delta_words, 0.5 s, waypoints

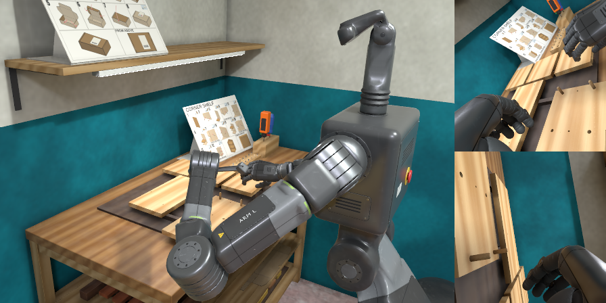R 108 583 1294, -31 67 67, -93 -34 -9, 34, tips 15 22 124, 21 71 126, 4 71 125, -12 72 122, -28 74 109. L -44 525 1070, -2 97 26, 8 26 -96, 70, tips 15 -4 124, 21 -89 125, 4 -89 125, -13 -90 121, -28 -92 108. Base. Camera 689, 1 34 94, 100 -3 0

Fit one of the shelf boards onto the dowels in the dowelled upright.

R right 41 down 24 away 62 tipnear 21 ccw 5 tipleft 24 open 1t500500501i500500500m500500500r500501500l500501500 L right 1 tipaway 0 close 1t500500501i500500500m500500500r500500500l500501500 B500500500
